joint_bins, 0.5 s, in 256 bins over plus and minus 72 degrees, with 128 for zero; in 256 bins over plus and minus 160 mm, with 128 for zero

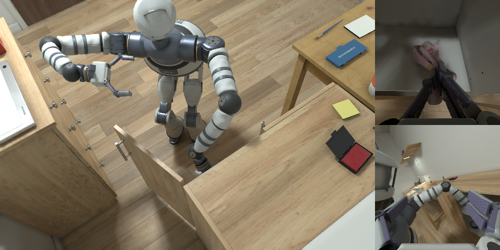R joints 155 61 78 116 7 -43 133, 348 -32 1047, -11 99 -7, 90 7 -42, 120. L joints 126 25 37 87 46 63 137, 576 317 558, 52 50 -69, 71 -70 3, 3. Torso joints 299. Camera 1015 395 1866, -50 -19 -84, -20 97 -10

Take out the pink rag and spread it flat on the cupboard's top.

128 128 128 128 128 128 128 255 152 133 129 170 127 143 127 10 128
